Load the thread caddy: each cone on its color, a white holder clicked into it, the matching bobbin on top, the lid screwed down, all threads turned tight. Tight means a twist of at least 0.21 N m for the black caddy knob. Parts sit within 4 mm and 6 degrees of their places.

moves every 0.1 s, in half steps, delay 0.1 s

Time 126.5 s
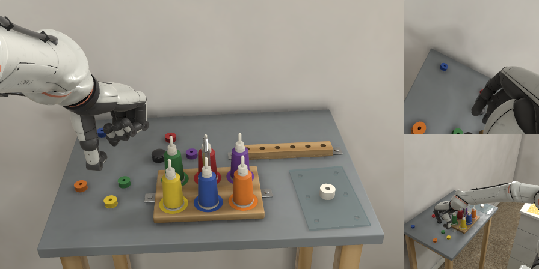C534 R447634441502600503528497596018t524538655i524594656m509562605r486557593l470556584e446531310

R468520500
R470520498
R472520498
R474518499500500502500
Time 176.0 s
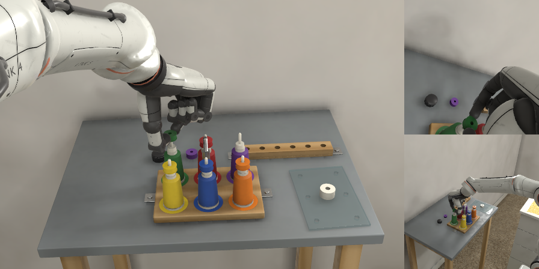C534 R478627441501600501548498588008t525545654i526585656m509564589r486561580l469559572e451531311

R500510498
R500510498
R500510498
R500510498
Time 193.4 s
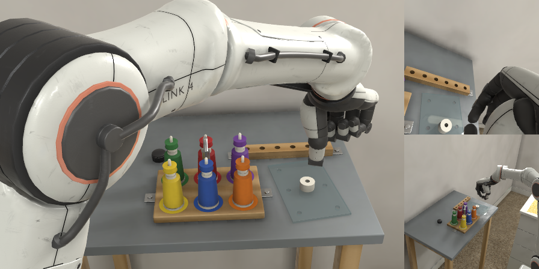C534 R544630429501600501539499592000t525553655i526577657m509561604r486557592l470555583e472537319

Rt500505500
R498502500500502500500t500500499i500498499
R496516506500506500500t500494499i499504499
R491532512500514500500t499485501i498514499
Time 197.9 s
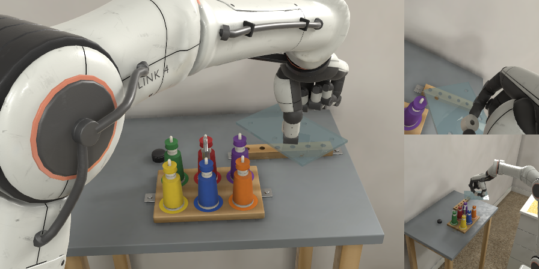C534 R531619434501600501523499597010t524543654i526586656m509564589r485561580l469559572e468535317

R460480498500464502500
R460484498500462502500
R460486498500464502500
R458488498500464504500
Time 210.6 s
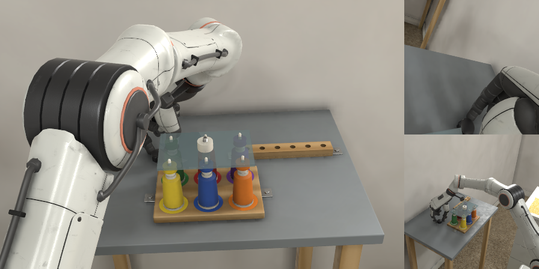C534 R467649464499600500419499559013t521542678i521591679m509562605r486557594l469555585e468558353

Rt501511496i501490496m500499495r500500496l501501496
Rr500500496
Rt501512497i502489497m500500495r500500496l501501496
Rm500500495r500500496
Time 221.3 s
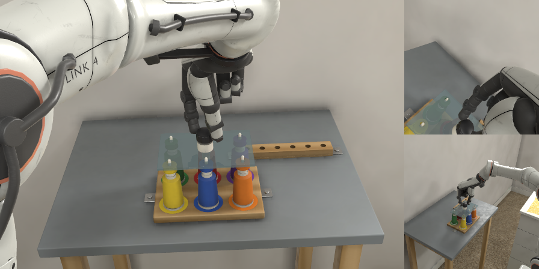C534 R493615432499600500478500598001t505551677i537584679m510563599r486559588l469558579e459531311

Rt513503498i492495497
Rt513504498i491494498
Rt512506498i492493498
Rt511508498i494492498
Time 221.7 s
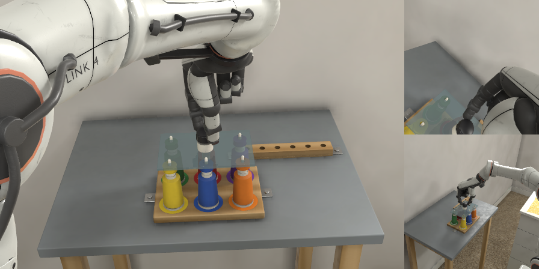C534 R493615432499600500478500598010t515544677i527590679m510563599r486559588l469558579e459532311

Rt505500500i496500500
Rt503497500i499502500
Rt501495499i499504499
R498500498t497497500i503503499
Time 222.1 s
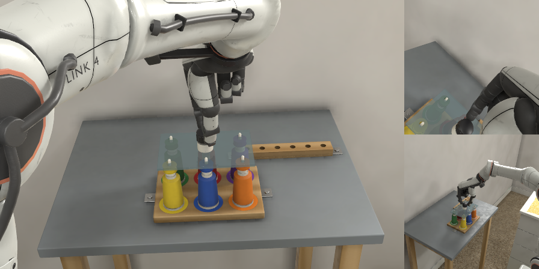C534 R493615432499600500478500598014t521542677i522592679m510563599r486559588l469558579e459532311

Rt489500500i510500500
Rt483506500i517495500
Rt483510500i517491500
Rt490510500i510491500
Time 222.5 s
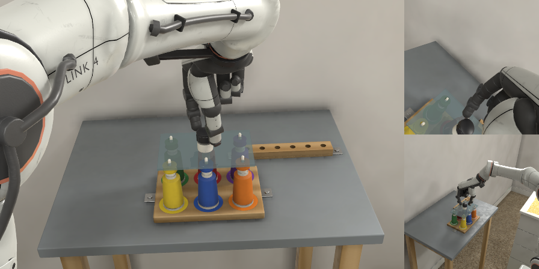C534 R493615432499600500478500598013t507542677i536591678m510563599r486559588l469558579e459531311

Rt499510500i501491499
Rt506510499i495490498
Rt508509499i494490498
Rt508505499i495493498
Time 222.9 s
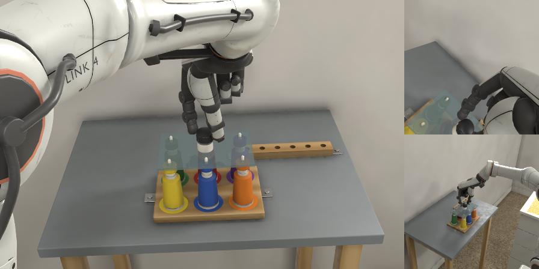C534 R493615432499600500478500598000t503552677i540583678m510563599r486559588l469558579e459531311

Rt509504500i495494498
Rt510503499i494495497
Rt511503499i492495497
Rt513504498i492495497
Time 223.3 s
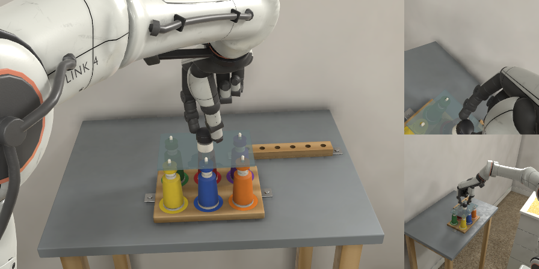C534 R493615432499600500478500598004t506549677i536586679m510563599r486559588l469558579e459531311

Rt513505498i492494497
Rt512506498i492493498
Rt510507498i493492498
Rt508508498
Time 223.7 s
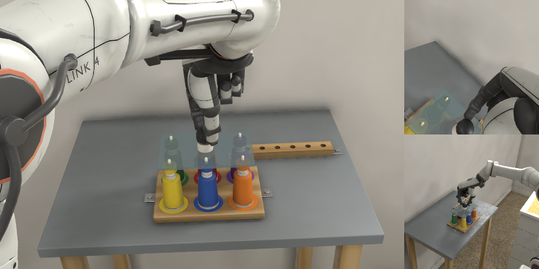C534 R493615432499600500478500598010t517545677i525590679m510563599r486559588l469558579e459532311

Rt503498500i498501500
Rt501495500i499504500
Rt499495500i501504500
Rt493498499i508502499
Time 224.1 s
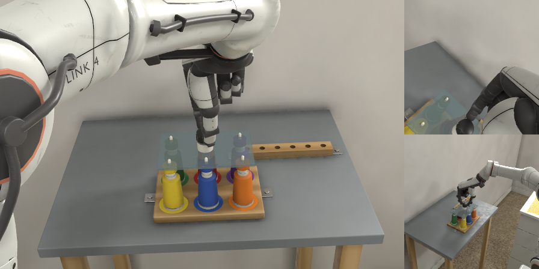C534 R493615432499600500478500598015t521541677i522593679m510563599r486559588l469558579e459532311

R500500498t485503500i514497500
Rt482508500i517492500
Rt486510500i512491500
Rt496510500i505491499
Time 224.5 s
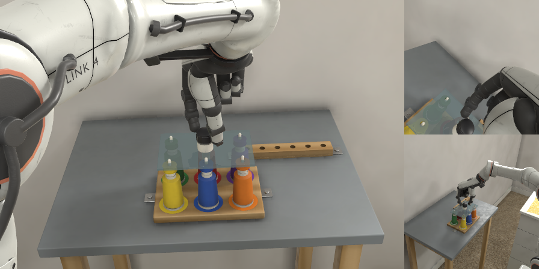C534 R493615432499600500478500598010t504544677i538589679m510563599r486559588l469558579e459531311

Rt504510499i498491498
Rt508510499i495490498
Rt508505500i495494499
Rt507503500
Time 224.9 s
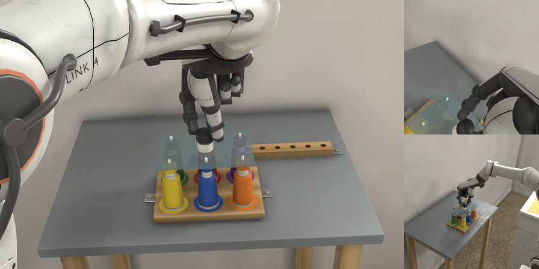C534 R493615432499600500478500598000t504553676i540582678m510563599r486559588l469558579e459532311

Rt508503500i494496498
Rt510503499i494496498
Rt511502498i492496497
Rt513503498i492495497
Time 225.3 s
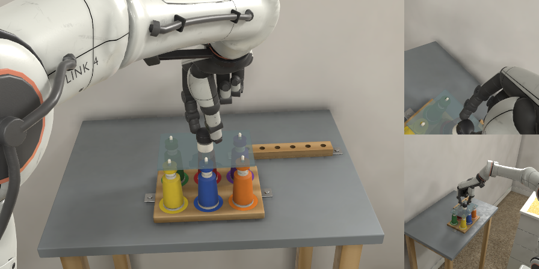C534 R493615432499600500478500598003t507549677i535586679m510563599r486559588l469558579e459532311

Rt513504498i492494497
Rt512506498i493493498
Rt510508498i494492498
Rt505499500i496501500
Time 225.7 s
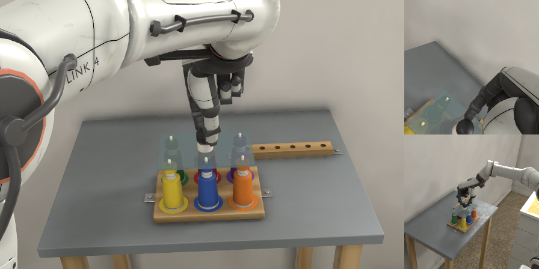C534 R493615432499600500478500598011t518544677i525590679m510563599r486559588l469558579e459532311

Rt502496500i498503500
Rt500495500i500504500
Rt496497500i505503500
Rt488501500i512499500
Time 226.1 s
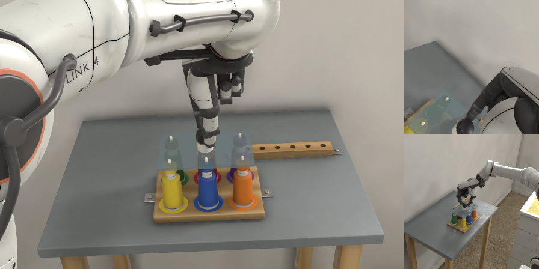C534 R493615432499600500478500598017t521540677i522593679m510563599r486559588l469558579e459532311

Rt482507500i517494500
Rt483510499i515491499
Rt492510499i508491499
Rt501510500i500491499
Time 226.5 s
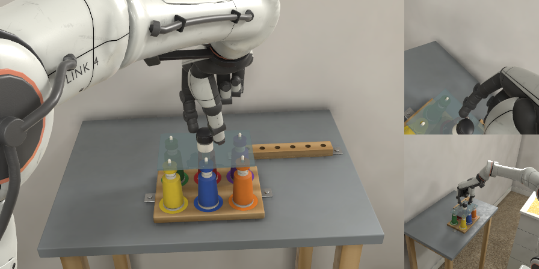C534 R493615432499600500478500598007t501547676i541587678m510563599r486559588l469558579e459532311

Rt507510500i495490498
Rt508506500
Rt507504500i495494498
Rt508503499i495495498
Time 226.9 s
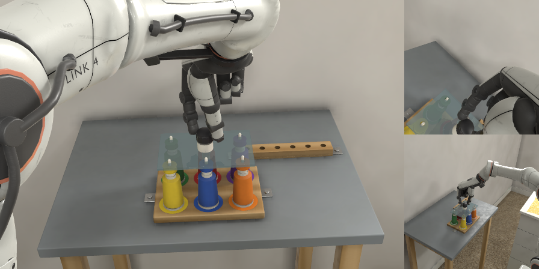C534 R493615432499600500478500598000t504552677i539583678m510563599r486559588l469558579e459531311

Rt510503499i494495498
Rt512502499i493496498
Rt513503498i492496497
Rt513504498i491495497
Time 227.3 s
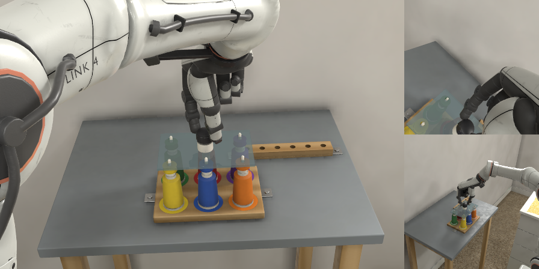C534 R493615432499600500478500598006t508548677i534587679m510563599r486559588l469558579e459532311

Rt513506498i492493497
Rt511508498i493492498
Rt506500500i495500500
Rt503498500i498501500
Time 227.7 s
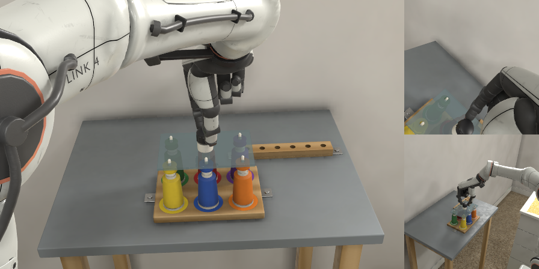C534 R493615432499600500478500598012t519544677i523591679m510563599r486559588l469558579e459532311

Rt502495500i500503500
Rt499496500i503502500
Rt491499500i509500500
Rt484505500i515496500
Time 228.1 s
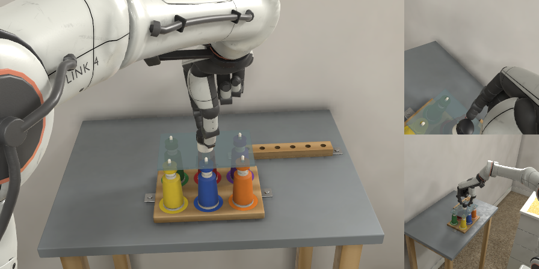C534 R493615432499600500478500598017t520539677i524594679m510563599r486559588l469558579e459532311

Rt482509500i517492500
Rt488510499i511491499
Rt497510500i503491499
Rt505510499i496490498
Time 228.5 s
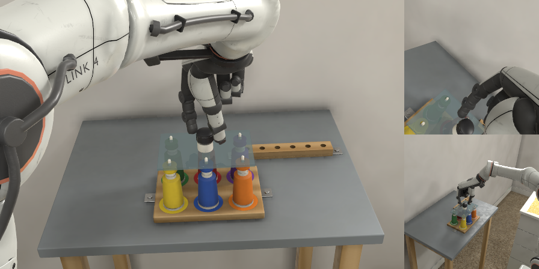C534 R493615432499600500478500598004t501548676i542585678m510563599r486559588l469558579e459532311

Rt508509499i494490498
Rt508505500i495493498
Rt508504500i495494498
Rt509503500i494495498
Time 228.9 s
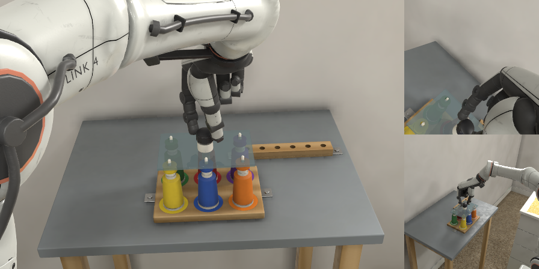C534 R493615432499600500478500598000t504552677i539583679m510563599r486559588l469558579e459532311

Rt510503499i493496498
Rt512503498i492495497
Rt512504498i492495497
Rt512505498i492494497
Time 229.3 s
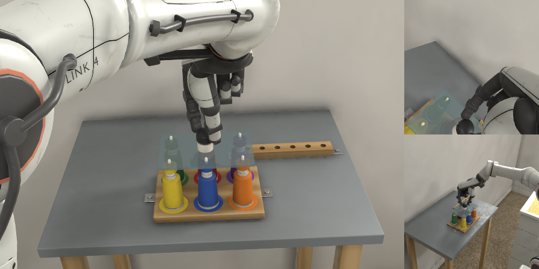C534 R493615432499600500478500598007t511547677i532588679m510563599r486559588l469558579e459532311

Rt511507498i493493498
Rt509508498i495492498
Rt504498500i497501500
Rt502495499i499504499
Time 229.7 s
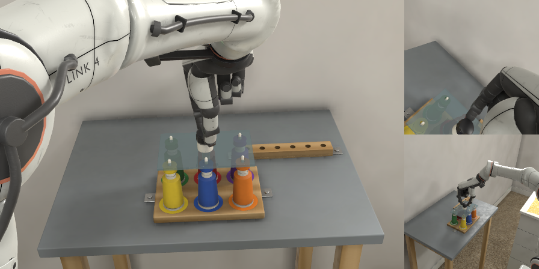C534 R493615432499600500478500598011t520544677i522590679m510563599r486559588l469558579e459532311

Rt500495499i501504499
Rt494497500i506502500
Rt486502500i513498500
Rt482508500i517493500
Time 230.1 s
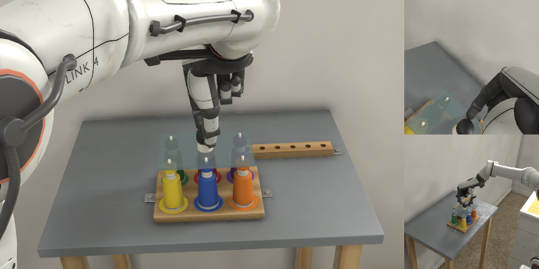C534 R493615432499600500478500598018t518539676i526594678m510563599r486559588l469558579e459531311

Rt484510500i514491500
Rt493510500i506491500
Rt502510500i498491499
Rt508510499i495490498
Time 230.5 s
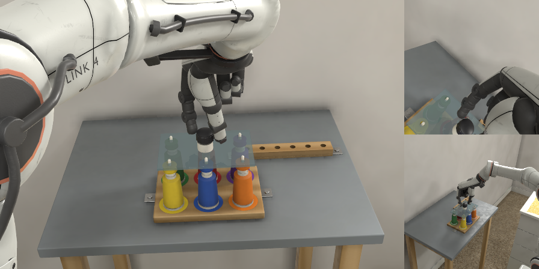C534 R493615432499600500478500598002t500550677i541584678m510563599r486559588l469558579e459532311

Rt509506500
Rt508503499i496494498
Rt508502500i494495498
R500500498t509502499i493496498
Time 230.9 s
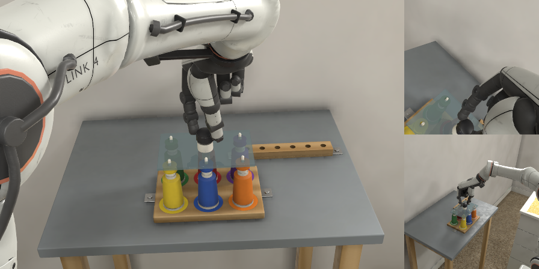C534 R493615432499600500478500598000t505552676i539583678m510563599r486559588l469558579e459532311

Rt511502499i492496498
Rt513503498i492496497
Rt513504498i492495497
Rt513506498i493493497
